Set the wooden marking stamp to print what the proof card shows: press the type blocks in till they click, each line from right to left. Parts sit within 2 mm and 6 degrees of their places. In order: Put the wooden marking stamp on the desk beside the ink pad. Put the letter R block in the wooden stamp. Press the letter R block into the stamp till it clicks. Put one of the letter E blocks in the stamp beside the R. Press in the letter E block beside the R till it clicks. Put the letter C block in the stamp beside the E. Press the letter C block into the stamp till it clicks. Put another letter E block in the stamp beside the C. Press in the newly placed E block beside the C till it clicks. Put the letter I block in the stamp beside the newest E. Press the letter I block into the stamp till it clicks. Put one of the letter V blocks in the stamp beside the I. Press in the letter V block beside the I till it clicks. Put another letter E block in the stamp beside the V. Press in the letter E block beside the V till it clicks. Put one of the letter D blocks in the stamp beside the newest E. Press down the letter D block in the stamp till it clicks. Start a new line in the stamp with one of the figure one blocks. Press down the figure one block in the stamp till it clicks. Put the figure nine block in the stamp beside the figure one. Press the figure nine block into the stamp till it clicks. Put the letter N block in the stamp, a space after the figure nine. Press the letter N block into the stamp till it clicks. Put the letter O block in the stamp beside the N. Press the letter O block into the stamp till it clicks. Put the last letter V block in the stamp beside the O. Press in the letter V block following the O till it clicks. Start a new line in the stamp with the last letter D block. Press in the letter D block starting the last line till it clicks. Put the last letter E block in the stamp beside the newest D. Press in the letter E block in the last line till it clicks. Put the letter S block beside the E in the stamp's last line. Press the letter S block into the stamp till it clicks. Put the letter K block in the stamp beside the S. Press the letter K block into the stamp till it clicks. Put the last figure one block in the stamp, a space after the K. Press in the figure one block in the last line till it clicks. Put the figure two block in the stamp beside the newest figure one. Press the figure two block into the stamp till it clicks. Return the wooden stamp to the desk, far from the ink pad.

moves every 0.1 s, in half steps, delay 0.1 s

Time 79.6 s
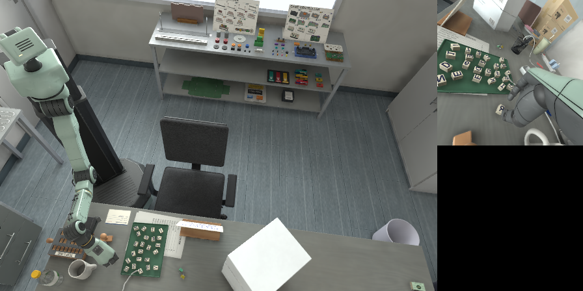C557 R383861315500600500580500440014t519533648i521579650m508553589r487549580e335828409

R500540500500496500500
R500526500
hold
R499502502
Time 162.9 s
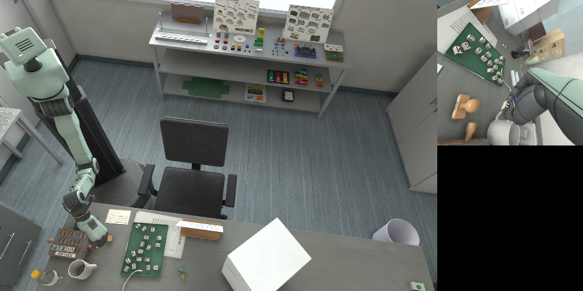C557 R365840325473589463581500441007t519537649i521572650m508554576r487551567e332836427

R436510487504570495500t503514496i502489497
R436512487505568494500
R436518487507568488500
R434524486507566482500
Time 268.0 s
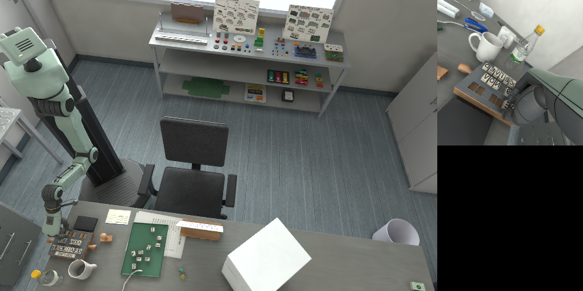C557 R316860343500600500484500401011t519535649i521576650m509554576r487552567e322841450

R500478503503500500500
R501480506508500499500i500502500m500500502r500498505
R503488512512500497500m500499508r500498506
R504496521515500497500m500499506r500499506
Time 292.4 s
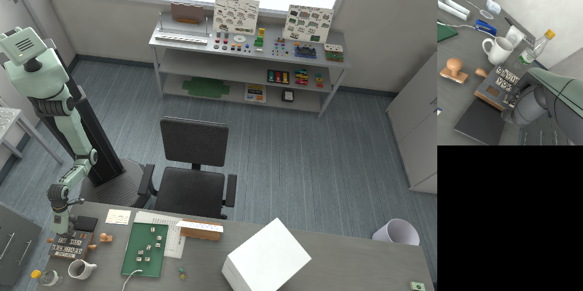C557 R326857347502599510484510402013t520533648i520578649m508553587r487548580e323840446

Ri500501501m500499502
hold
R499518504506500499500
Ri499502501
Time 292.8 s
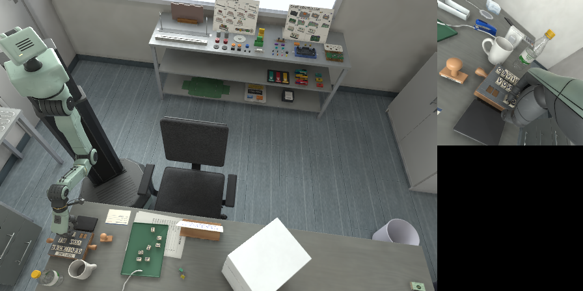C557 R326857347501600510484510402013t520533648i521578650m508552589r487548580e323840446

R502516504
R502508504503500500500i499503501
R500496503500500500500
R502486501
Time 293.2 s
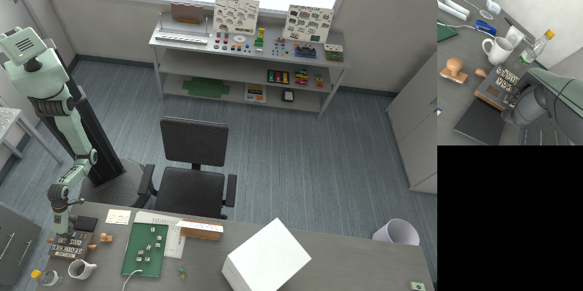C557 R326857348502600510484510402014t520533648i520580650m508552589r487548580e323841446

R507474501
R528464510500498500500i500499499
R552460521499496502500
R581468529499494502500
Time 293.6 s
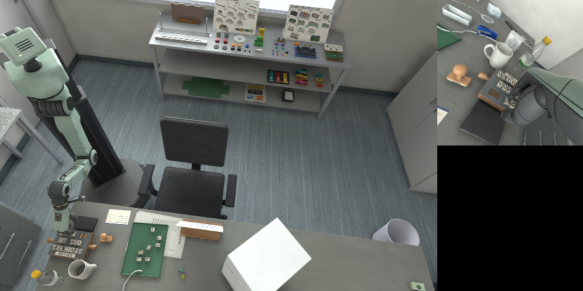C557 R332850350501600509485509402013t520533648i520579650m508553589r487548580e324840444

R602480533497492500500
R610490532498492499500
R613494529498492499500
R613498522498492499500
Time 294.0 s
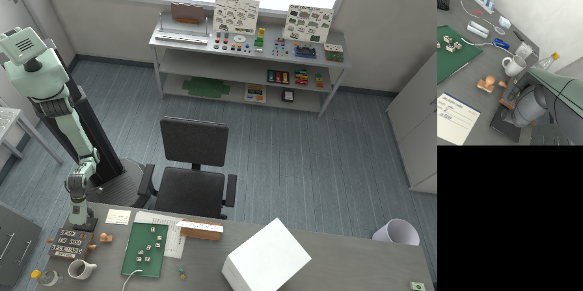C557 R356847357500600507491507401013t520533648i520579650m508553589r487548580e328840446

R614500517498492499500
R615502510497490497500
R616504506497490497500
R617508499497492497500
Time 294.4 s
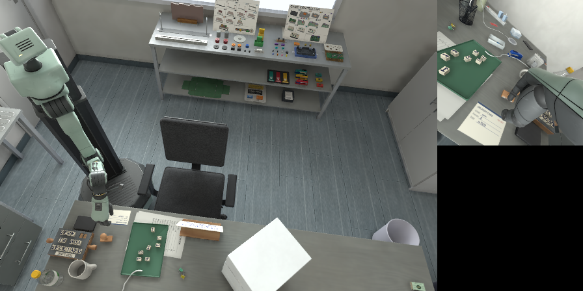C557 R381847359499600504497504400013t519533648i520579650m508553589r487548580e335839442

R616510493497492497500
R612512488497492500500
R612514482496492499500
R610516478497492497500
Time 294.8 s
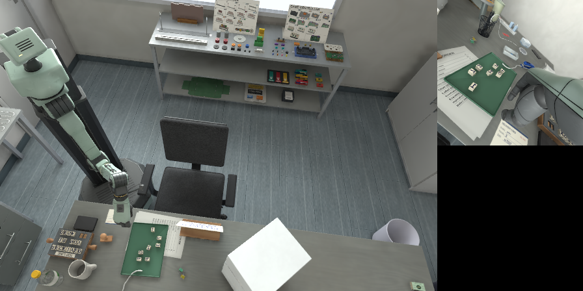C557 R406850357499600502503502400013t520533648i520579650m508553589r487548580e347836436

R601520476497492497500
R581522475497494497500
R562522478497496497500
R540520486
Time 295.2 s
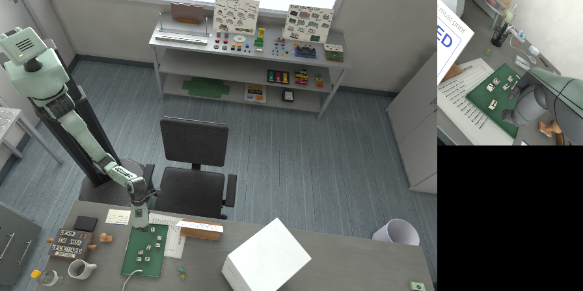C557 R423854353499600501507501400013t520533648i520579650m508553589r487548580e355832432

R519518492500498497500
hold
R498504496
hold
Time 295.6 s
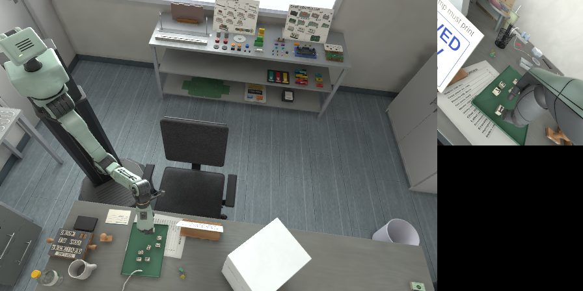C557 R427857351500600500508500400013t520533648i520579650m508553589r487548580e358831430

hold
R500500500
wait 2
R500510500
R500522500
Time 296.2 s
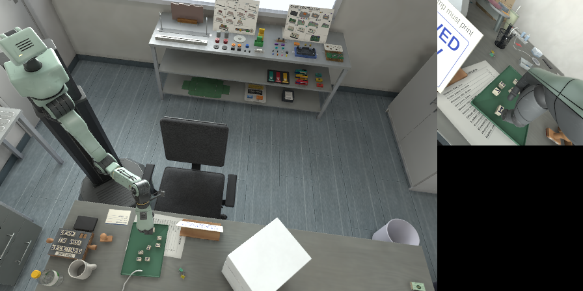C557 R427857351500600500508500400013t520533648i520579650m508553589r487548580e357831430

R500536500
R498544499498500499500
R498540499
R500524500
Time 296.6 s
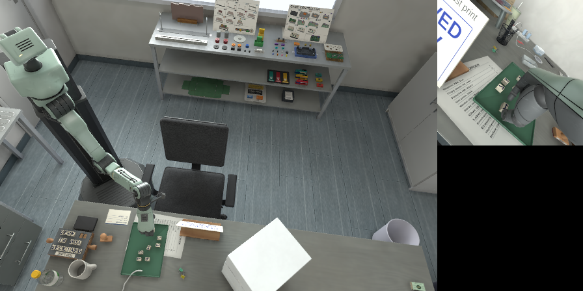C557 R427866351500600500508500400013t520533648i520579650m508553589r487548580e355832432

R500510500
hold
R500500500
hold
Rt500501500
Rt500504500i500497500
hold
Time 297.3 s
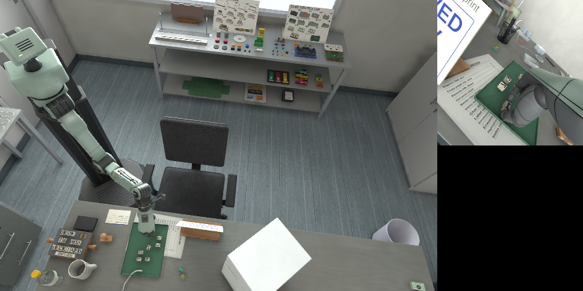C557 R427867351500600500508500400012t520535648i520579650m508553589r487548580e355833432

Rt500504500i500497500
Rt500504500i501496500
Rt500504500
Rt500502499i500498499
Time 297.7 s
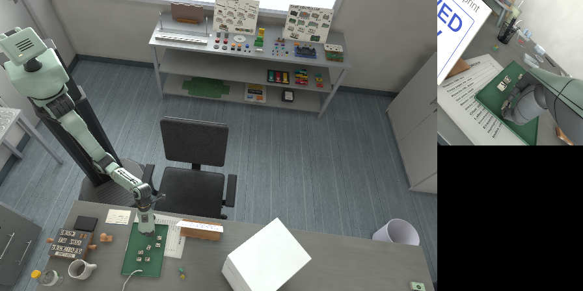C557 R427867351500600500508500400007t520538649i521576650m508553589r487548580e355833432

Rt501506498i501494498m500500497r500501497
Rt501511496i501489496m500500496r500500496
hold
Rt501511497m500500496r500500497
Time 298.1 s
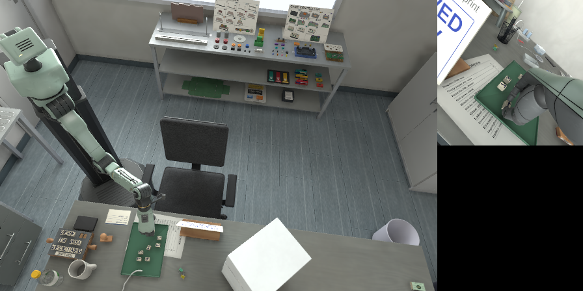C557 R427867351500600500508500400006t520539648i521575649m508553586r487548576e355833432

Rm500500496r500500497
R500498500m500500496r500500497
R500486500m500500496r500501497
R497470500m500500496r500501497
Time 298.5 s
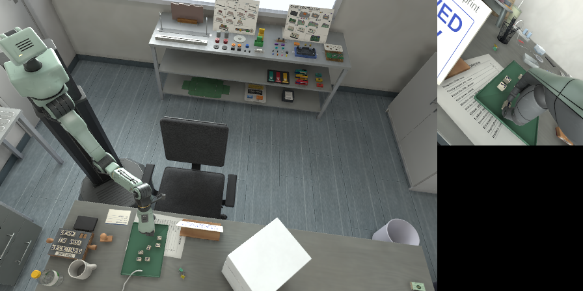C557 R427866351500600500508500400006t520539648i521575649m508553581r487549573e355832432

R486444499
R473424496500502500500m500500497r500501497
R448414494500504500500
R425416491502506501500i501490498m500501498r500501498
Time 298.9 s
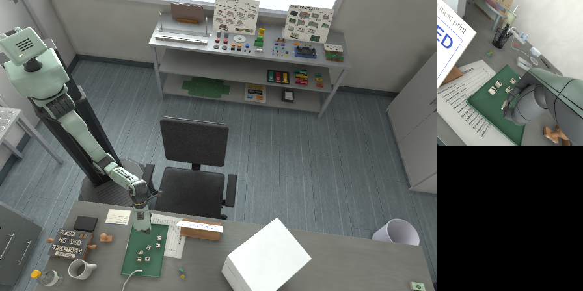C557 R421851350501600499507499400006t520539648i521575649m508553577r487550569e355832431

R405430488502508501500
R395446487502508501500r500502499
R388460487500508503500
R383470486500510503500
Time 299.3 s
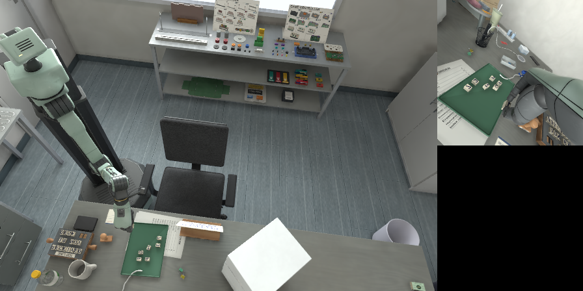C557 R399838348501600499501499400006t520539648i521575650m508554576r486552568e348834429

R380482486502510501500
R379492488502510501500
R379500488500510503500
R380510486500510503500
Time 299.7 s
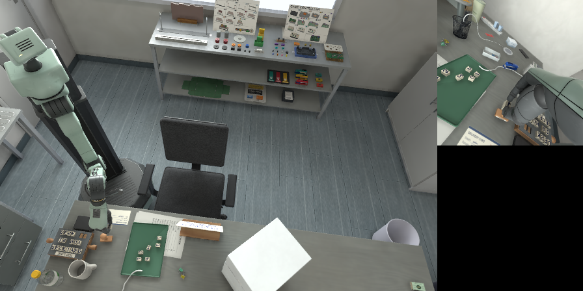C557 R373836345501600500494500400006t520539648i521575650m508554576r486552568e338836431

R383522486499510502500
R386530485499510502500
R392542488502508501500
R404554489502508501500
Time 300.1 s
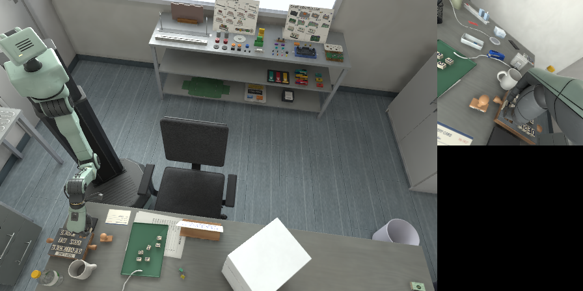C557 R348842342501600500487500401006t520539648i521575650m508554576r486552568e329839437

R427558492499506502500
R451556494499504502500
R474544497
R493528499
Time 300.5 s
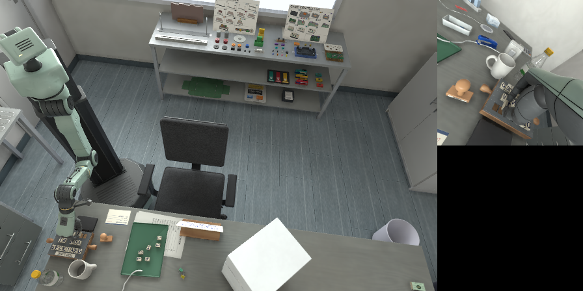C557 R336854340501600501484501401006t520539648i521575650m508554576r486552568e325840444

R498514499
hold
hold
hold
hold
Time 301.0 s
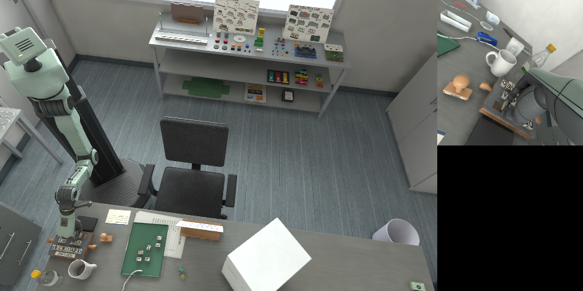C557 R335856340500600500484500401006t520539648i521575650m508554576r486552568e325840445

R502506501
R503512503
R500516503500498500500
R499516502
R500512500
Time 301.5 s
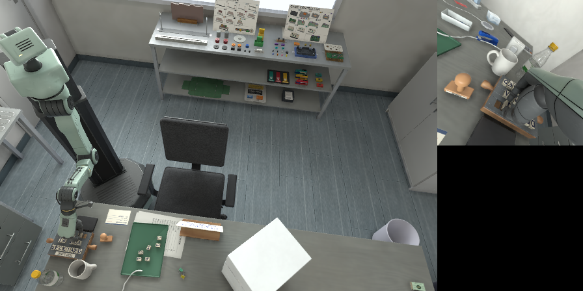C557 R336859341500600500485500401006t520539648i521575650m508554576r486552568e324840447

R501508498
hold
hold
hold
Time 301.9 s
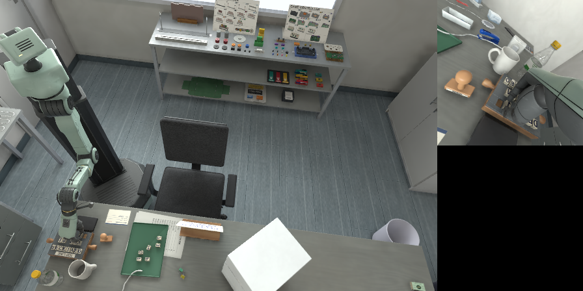C557 R336860340500600500485500401006t520539648i521575650m508554576r486552568e324840447

R499500502t501505499i501495499
R500502503t500499500i500499500
R500500503i500501500
R500498503
R500498503t500499500i500501500
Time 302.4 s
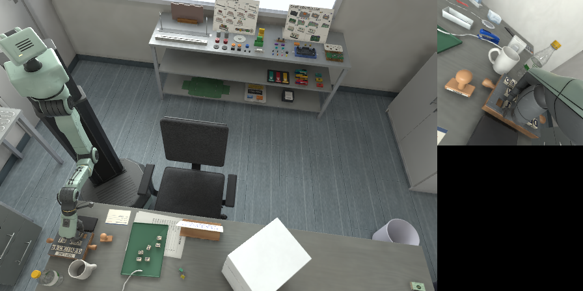C557 R336860341500600500485500401008t520537648i521576650m508554576r486552568e324841448

R500496503i500501500
R500490503t500498500i499502500
R500484500t500498500
R500480503503500500500i500501500m500500501r500500501
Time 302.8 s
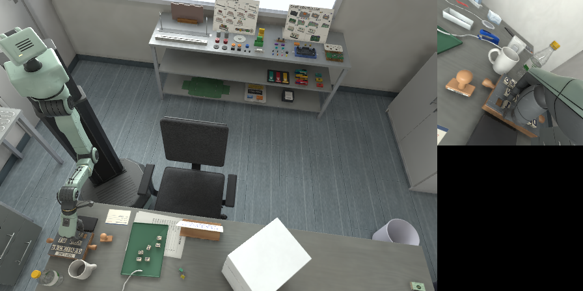C557 R336858341500600500485500401011t520536648i520578650m508554576r486552568e324840447

R501482506508500499500t500498500m500501504r500498505
R503490512511500499500m500499505r500499506
R502496520512500497500m500499509r500499506
R502504520510500498500m500500506r500499506
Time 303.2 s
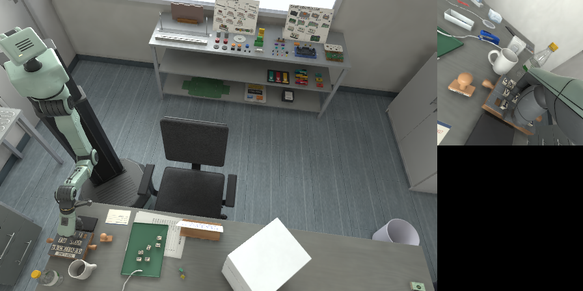C557 R336856344501600506485506401013t519534648i521579650m508553580r487551573e325840444

R502508514t500499501m500502505r500498505
R502514507504500501500m500500503r500498504
R500516503t500499500m500500502
R499516502503500500500m500499502
